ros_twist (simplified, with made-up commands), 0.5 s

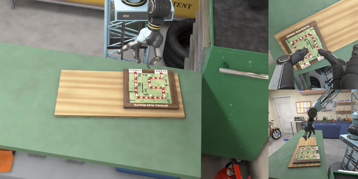R 661 -17 204, 19 -17 -97, -55 -83 4, 32, tips 0 -29 176, 30 124 157, 0 27 178, -30 125 157. Base. Camera 1871 -282 1320, -67 13 -73, 11 99 7

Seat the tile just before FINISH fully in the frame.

twist: {linear: {x: 0.002, y: -0.017, z: -0.032}, angular: {x: -0.09, y: 0.04, z: 0.40}}
gripper: {position: 0.030}
thumb: {thumb_x: 0.000, thumb_y: 0.005, thumb_z: 0.001}
index: {index_x: 0.000, index_y: 0.002, index_z: 0.000}
middle: {middle_x: 0.000, middle_y: -0.004, middle_z: -0.001}
ring: {ring_x: 0.000, ring_y: 0.000, ring_z: 0.001}
cmd_vel: {linear: {x: 0.000, y: 0.000}, angular: {z: 0.000}}
